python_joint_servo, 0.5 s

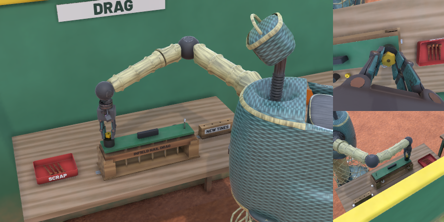R joints 103 35 70 94 -80 -77 132, 801 -130 978, 0 0 -100, 97 23 0, 32. Torso joints 674. Camera 27 1431 2116, 25 -82 -51, -96 -29 0
arm.servo_j([1.800, 0.619, 1.222, 1.636, -1.390, -1.348, 2.299])
arm.gripper.move(0.032)
torso.move(0.674)

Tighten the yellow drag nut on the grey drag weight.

arm.servo_j([1.808, 0.617, 1.212, 1.635, -1.381, -1.342, 2.703])
arm.gripper.move(0.044)
